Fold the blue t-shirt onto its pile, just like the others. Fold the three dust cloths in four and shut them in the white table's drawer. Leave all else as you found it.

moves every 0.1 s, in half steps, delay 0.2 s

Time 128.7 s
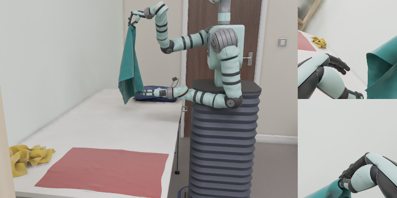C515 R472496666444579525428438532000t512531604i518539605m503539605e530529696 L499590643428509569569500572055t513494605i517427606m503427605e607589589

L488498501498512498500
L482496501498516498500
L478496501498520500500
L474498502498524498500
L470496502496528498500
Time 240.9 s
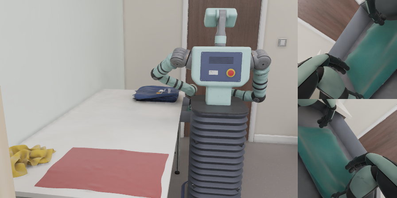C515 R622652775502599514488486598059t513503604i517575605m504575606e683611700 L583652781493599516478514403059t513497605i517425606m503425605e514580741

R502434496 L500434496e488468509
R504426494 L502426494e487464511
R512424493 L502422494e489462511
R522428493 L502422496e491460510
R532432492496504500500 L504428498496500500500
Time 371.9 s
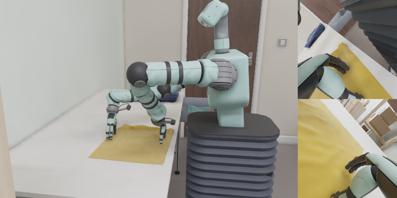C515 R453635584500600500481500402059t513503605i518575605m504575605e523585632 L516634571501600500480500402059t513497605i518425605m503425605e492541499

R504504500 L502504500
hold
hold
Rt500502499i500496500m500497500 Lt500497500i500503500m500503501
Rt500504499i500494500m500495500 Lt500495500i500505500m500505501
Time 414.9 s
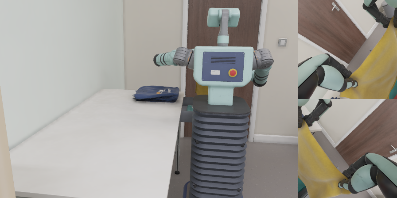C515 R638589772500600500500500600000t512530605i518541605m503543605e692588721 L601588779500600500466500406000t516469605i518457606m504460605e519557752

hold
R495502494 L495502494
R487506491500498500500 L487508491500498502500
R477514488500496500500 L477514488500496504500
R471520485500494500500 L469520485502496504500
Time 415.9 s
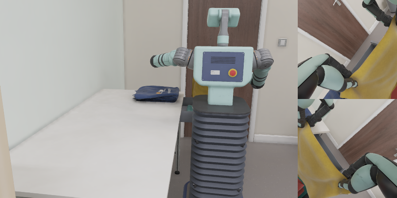C515 R630595769500600500495500600000t512530605i518541605m503543605e687592720 L592595775496600501470500404000t516469605i518457606m504460605e513559748

R468526481500494502500 L468526483501496506500
R474530480500496500500 L474530480501496506500
R482534478500496500500 L480534478
R490538477 L488536477
R496538476 L494538478
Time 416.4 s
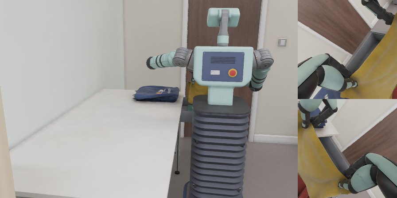C515 R621603764500600500489500599000t512530605i518541605m503543605e684596717 L583603770492600501475499403000t516469605i518457606m504460605e506562742

R500540478 L498540480
R501542484 L499542484
R502544496 L500542496
R505542508 L503540508
R508534519 L506534522
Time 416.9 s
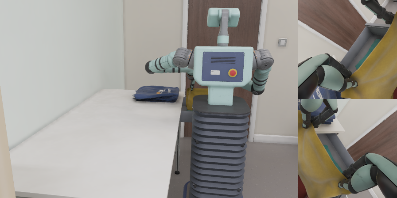C515 R618615759500600500488500599000t512530605i518541605m503543605e685601712 L581615765492600501475499403000t516469605i518457606m504460605e504569738

R509526531498500500500 L507526532500498500500
R509518539 L508518539498498500500
R510512543498500502500 L508512543
R512510543498500502500 L508508545498500500500
R512512543498500500500 L510508545
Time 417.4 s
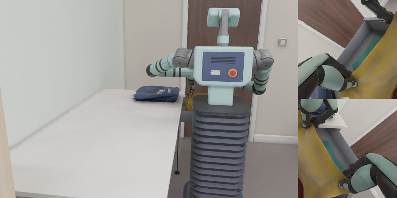C515 R619624766500600499488501599000t512530605i518541605m503543605e688600712 L582625772491600500476498403000t516469605i518457606m504460605e507574738

R510514541498500500500 L510512543498500500500
R509516539 L508516541
R509520539498500500500 L508520539
R509524537e495486514 L507524538500500502500
R509526535e495486514 L507526536498500502500
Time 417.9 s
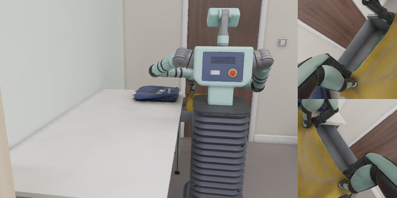C515 R621629778500600496488504599000t512530605i518541605m503543605e687596716 L584629784491600497476495403000t516469605i518457606m504460605e511575741

R509528533500500502500 L507526534
R511530531498500502500 L507528534500500500500
R509530531 L507528534
R509530529500500500500 L505530532500500500500
R509532529 L505530532498500500500
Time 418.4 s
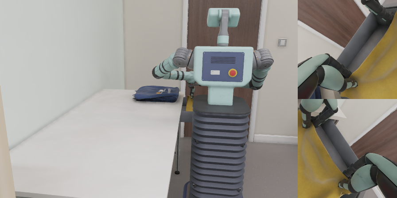C515 R623637788499600494488506599000t512530605i518541605m503543605e684593720 L586638794490599495477493403000t516469605i518457606m504460605e517578743

R509532531498502500500 L507530532
R509530531 L507530532
R509530529500500500500 L507530532500500500500
R509532529500500500500 L505530532
R507532530 L505530532500500500500
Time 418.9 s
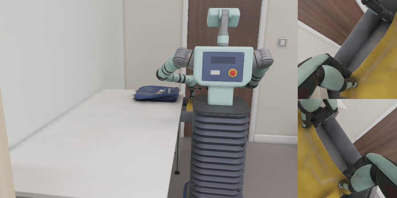C515 R625647797499600492488508599000t512530605i518541605m503543605e678591723 L587647803490599494477491403000t516469605i518457606m504460605e525582745

R509528529 L507528530
R508522521 L506520522
R505512512 L503510514
R504504504 L503502506
hold
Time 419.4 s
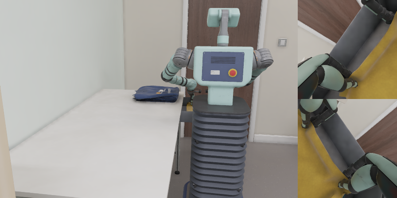C515 R626656805499600491488509599000t512530605i518541605m503543605e668588726 L589656811490599492477490403000t516469605i518457606m504460605e533585746

hold
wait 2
Rt507541475
R502492498t505536480i497477486m501490493 L500494500t503463478i497525486m501508494
R502490498t502513495i499498498m500506499 L500490500t499486493i499504497m500492500
R502490498t501486500i500521501m500522500 L500488500502500500500t497514499i500481500m500475501e501490506
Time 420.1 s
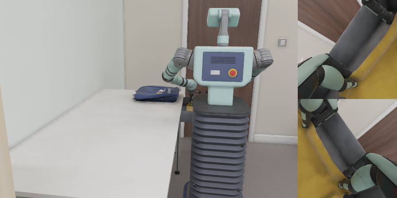C515 R626657806499600492488508599000t512530605i518541605m503543605e666587726 L589657812490599493477491403000t516469605i518457606m503460605e535585747

R504490498502500500500t500477500i500524500m499525500 L500488500t498523499i500476500m501475501
R502488498t500474500i500526499m500521500 L502488500t498527500i500474499m501480500
R502488498t500486500i500514499m500510500 L502490498502500500500t499515500i500487499
R502488498502500500500t500496500m500503500 L502490498t500505500
R502490498i500501500 L502490498
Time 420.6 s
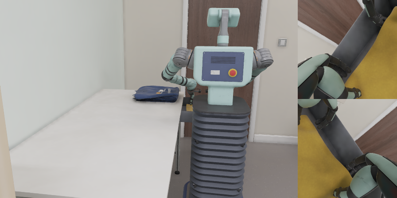C515 R626655807499600493488507599040t513513605i518564606m503567605e667587726 L589655813490599494477492403039t513486604i518434606m503434605e534583747

R502490498 L502488500502502500500
R500488498502500502500 L502488500i500501500
R500488498 L500490500
R502490498502500500500 L500490500
R502490498 L502490498502500500500
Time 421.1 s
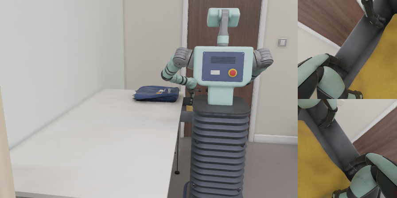C515 R626653807499600494488506599049t513509605i518570605m503570605e669587726 L589653813490599496476493403049t513491604i518430605m503430605e533583747

R502490498 L502488498
R502484496502500500500 L500484498
R501476494 L500478496502500500500
R501462492502500500500 L501462492504500500500
R499448490504500500500 L501446490504500500500
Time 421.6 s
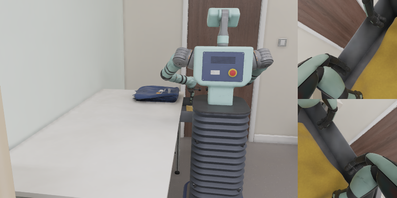C515 R626650807499600496488504599049t513509605i518570605m503570605e670587726 L589650813490599497476494403049t513491604i518430605m503430605e532582748

R503438488506500499500e534492503 L499436488504500500500
R507436483506498499500 L497432486506500499500
R514444479506492501500 L494430482504500498500
R522452474508486503500 L494432478504498496500
R527458467508482505500 L492432477504498496500
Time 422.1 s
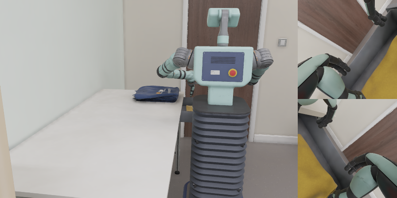C515 R627636805499600501487499599049t513509605i518570605m503570605e679587726 L588635811491600501476499403049t513491604i518431605m503430605e525577748

R533464463508480505500 L490434473502498496500e470466499
R537466461510478505500 L489436471502498496500
R539468460510478505500 L487436469502498496500
R539470460508478505500 L487436469502498496500
R537470461509478507500 L487434471502498496500
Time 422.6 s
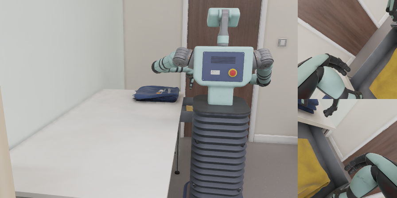C515 R636625796494599510470489595049t513509605i518570605m503570605e697587719 L585617804496600505478504403049t513491604i518431605m503430605e516569746

R539472462509478507500 L485436469502498496500
R539476460510476505500 L483438469502498496500
R538484458511476507500 L479444470502496496500
R538494458511476509500 L473450470
R537502459513474509500 L469460473502498498500
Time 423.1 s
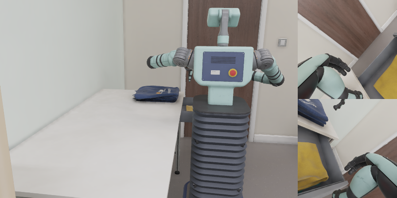C515 R646618786486597518451478584049t513509605i518570605m503570605e715585708 L581600796500600508480507402049t513491604i518431605m503430605e507560744

R535510459515474511500 L466468477
R533518459517474511500 L464474477502498500500
R531522459517474511500 L462476477502498500500
R533524459515476511500 L460478475502498500500
R537524463515478511500 L458478476502498500500
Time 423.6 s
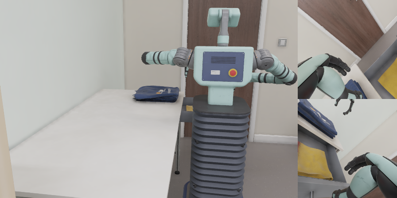C515 R655621775473593526435462566049t513509605i518570605m503570605e729580695 L572591789501599510482510402049t513491604i518431605m503430605e498552737

R537524465515476509500 L458476476502498500500
R531522461517474511500 L460476475502498500500
R531520461517476511500 L464478479504500500500
R527518467513480509500 L468482481
R518514476509486507500 L477488486500498500500
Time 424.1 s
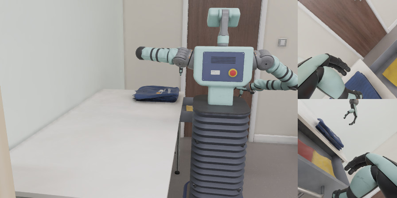C515 R664628764457585531427447543049t513509605i518570605m503570605e731585680 L561585783502599513484513402049t513491604i518431605m503430605e488542725

R511508485506492503500 L483492493500498500500
R505504493504496502500 L492494497
L498496496
hold
hold
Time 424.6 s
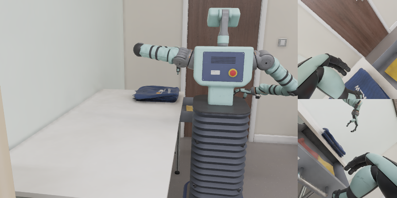C515 R667631760450580533426441532049t513509605i518570605m503570605e728593673 L556583781502599514484514402049t513491604i518431605m503430605e485536718

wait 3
R500498498
hold
hold
R498506500t500502500i500497500m500497500
R496514500t500505500i500494500m500495500
R496522498m500495500
R496528498t500504500i500495500m500495500e489512509
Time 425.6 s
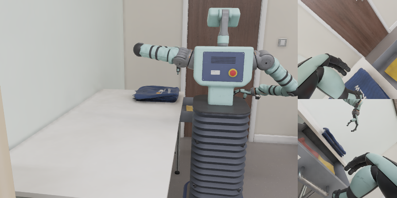C515 R667632760451581533426441532046t513510605i518569605m503569605e727593673 L556583780502599514484514402049t513491604i518431605m503430605e485536718

R494530501t500504500i500495500m500495500
R494532503t500504500m500495500
R494532501t500504500i500496500m500495500
R496530500t500505500i500496500m500495500
R496530500t500505500i500496500m500495500
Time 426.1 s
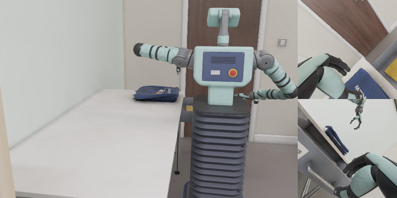C515 R666641761450580533426441532032t513516605i518561605m503561605e723598674 L556583781502599514484514402049t513491604i518431605m503430605e485536718

R494530501t500505500i500496500m500495500
R494530501t500505500i500496500m500495500
R494530501t500505500i500496500m500495500
R492530501t500505500i500496500m500495500
R490530501t500505500i500496500m500494500
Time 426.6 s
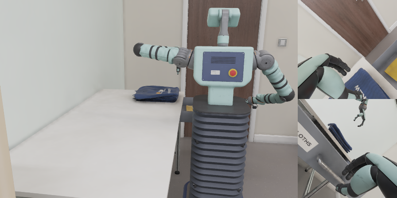C515 R664650762450580533426441532018t513523605i518555605m503553605e718603676 L556583781502599514484514402049t513491604i518431605m503430605e485536718

R486528501t500506500i500496500m500494500
R484524503t500506500i500495500m500494500
R478518504t500506500i500495500m500494500
R472514504t500506500i500495500
R470508505t500505499i500495500e489504515
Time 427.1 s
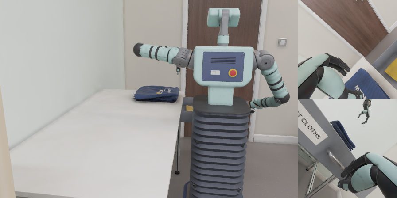C515 R660659763450580533426441532003t513531605i518548605m503545606e712607678 L556583781502599514484514402049t513491604i518431605m503430605e485536718

R466500503t500505498i500497499m500498499
R466496503t501518492i499489495m501495496
R466496503t502522490i499487494m501493496
R472496502t502514495i499493497m500497498
R478496502t500503499i499500500m499500500
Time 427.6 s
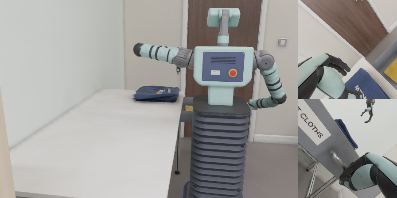C515 R652661764451581533426441532000t512537604i518542605m504540604e708609681 L556583781502599514484514402049t513491604i518431605m503430605e485536718

R484496501t500500499i497502500m499501500
R490498501i499501500
R488498501
R482496502
R474496502t500502499
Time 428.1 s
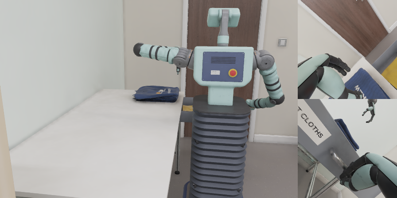C515 R647661765451581533426441532000t512537603i518543605m503541604e706610682 L556583781502599514484514402049t513491604i518431605m503430605e485536718

R466496503
R460496506
R456496506
R454496506498500500500i501501500
R452496506
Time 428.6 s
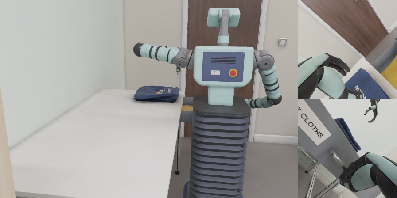C515 R638661766450581533426441532000t512536603i518543605m503541604e702611684 L556583781502599514484514402049t513491604i518431605m503430605e485536718

R450496506
R450498504e478502520
R452498504e478500522
R452496506
R452496506
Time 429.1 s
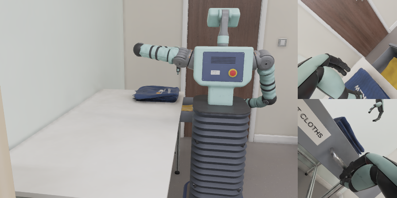C515 R625661768450581532426442532000t512536603i519543604m503541604e696612688 L556583781502599514484514402049t513491604i518431605m503430605e485536718

R450496506
R450496506
R452496506t500502499
R452496504
R452496506
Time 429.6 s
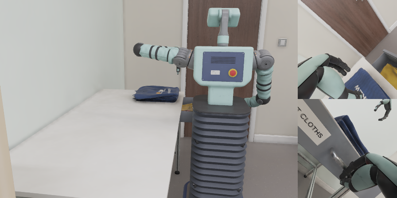C515 R612661770450581532426442532000t512536603i519543604m503541604e688612693 L556583781502599514484514402049t513491604i518431605m503430605e485536718

R452496506
R452496506
R452496506e466494521
R452496504i500502501
R454496506
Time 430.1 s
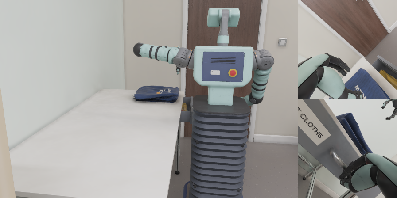C515 R599661773450581532426441532000t512536603i519542604m503541604e678612697 L556583781502599514484514402049t513491604i518431605m503430605e485536718

R456496506
R462496503
R468496503i500501500
R474496502t500502500
R480496502e483490512
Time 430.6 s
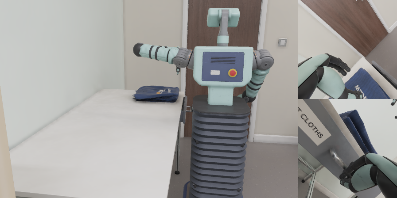C515 R587661774450581532426442532000t512536603i518543605m503541604e668611701 L556583781502599514484514402049t513491604i518431605m503430605e485536718

R486496501e491490513
R494496501e495494508
R498496498
L502496498
hold
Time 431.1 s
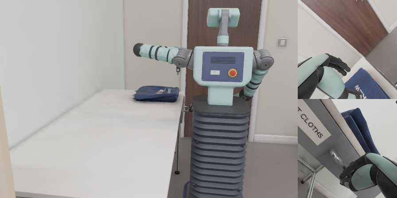C515 R583661775450581532426442532000t512536603i518543605m503541604e664609704 L556583781502599514484514402049t513491604i518431605m503430605e485536718

hold
R496496498
R492496499
R490496499e491492509
R490496499e491490511
R490496501e489492509
R490496499e489494507
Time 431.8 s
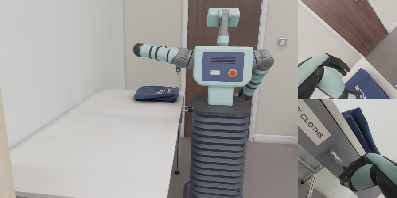C515 R581661775450581532426442532000t512536603i518543605m503541604e663609704 L556583781502599514484514402049t513491604i518431605m503430605e485536718

Re494496505
R498496498
hold
hold
R506494497t500497500i501506502m500504501 L502496498t500505500i500494500m500494500
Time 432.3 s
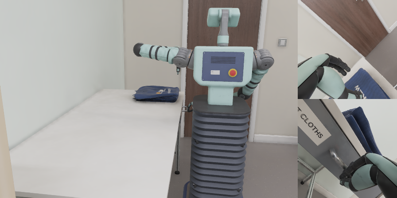C515 R579661776450581532426441532000t512536604i518542604m503541604e661607706 L556583781502599514484514402049t513491604i518431605m503430605e485536718

R516494497t499479503i503523505m498522505 L506496497t500511500i500489500m500489500
R534492493500502498500t500459501i502539502m500540503 L512496495t500516500i500484500m500485500
R549488488500504498500t500457498i501538498m501539500 L516498495t500515499i500486499m500486500
R559484485500504498500i500535493 L520496494
R563482484498504498500t501486497i498527491m501514497 L522496494m500495500
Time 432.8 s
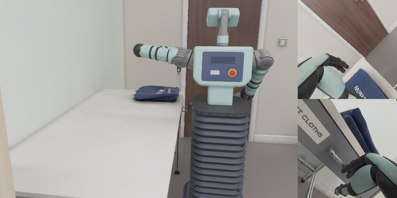C515 R585660775452581532425443533046t511509607i520566609m502570609e667608705 L558583780502599514484514402075t513504605i518416605m503417605e485537719

R567484484498506500500i498507497 L522498494
R567484484498506500500t501499500i498499501 L526498494
R565480486498506498500m500501499 L528496494
R563476486496510496500i499498501 L530498495
R561470487494514497500t500501500 L532498495
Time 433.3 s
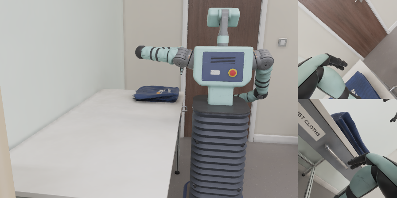C515 R602656771455583534426444538080t512488603i518591604m503590606e688606704 L564583779502599514484514402081t513511603i518411604m503410605e488540725

R559468487492516497500e567438526 L530500493
R559468485492518497500e558440519 L532498493500502500500
R559468485492518497500e552438516 L534498493
R559466487492518497500e547440510 L534498493
R557466485492516495500e543444504 L536500495
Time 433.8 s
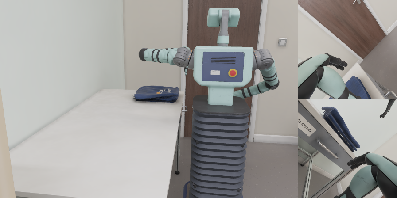C515 R620649768463586535432450553080t512490603i517589604m503590605e708590710 L572584779502599514484514402081t513511603i518411604m503410605e493545732

R557466485492516495500e540446500 L536500495
R557466487492518497500 L536498495502502500500
R559468487492518497500 L536500493
R557466487492518495500 L536498493
R557466487492518495500 L534498493
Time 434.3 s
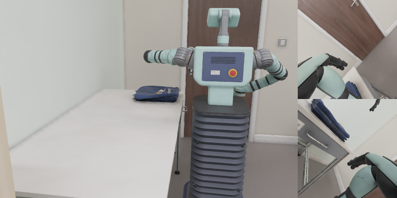C515 R636640764472590533440457568080t512490603i517589604m503590605e720575710 L582584778502599514483514403081t513511603i518411604m503410605e501549741

R557466487492518497500 L534498495500502500500
R557466487492518497500 L536500495
R557468487492518495500 L536500493
R557468487492518495500 L536500493
R555468487492518495500 L534498495
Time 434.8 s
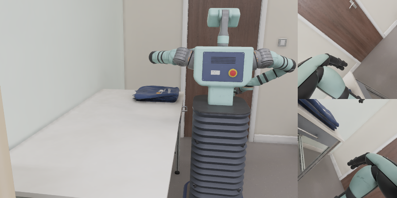C515 R651632761481593530451464580080t512490603i517589604m503590605e730561706 L591585777502599514482514403081t513511603i518411604m503410605e511552748

R551470487494516497500 L530498495500502500500
R545472490494514497500e513450485 L528500494
R534480493494510497500e504458496 L520498494
R520486494498506498500e500472500 L510498497
Re498490502
